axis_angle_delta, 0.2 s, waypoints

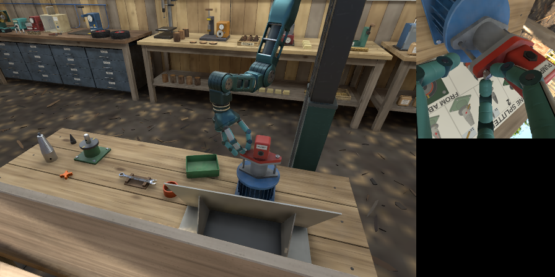R 145 420 204, -63 30 -72, -64 32 70, 35, tips 0 -47 153, 14 8 153, -13 7 153. Base. Camera 50 1076 692, 27 -78 -56, -95 -32 -1

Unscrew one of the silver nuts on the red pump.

position: 0.1 0.2 0.0; rotation: 0.00 0.00 1.00 19.0; gripper: 2.0; thumb: 0.0 0.0 0.0; index: -0.4 -0.2 -0.1; middle: 0.4 -0.3 -0.3
base: 0.0 0.0 0.0
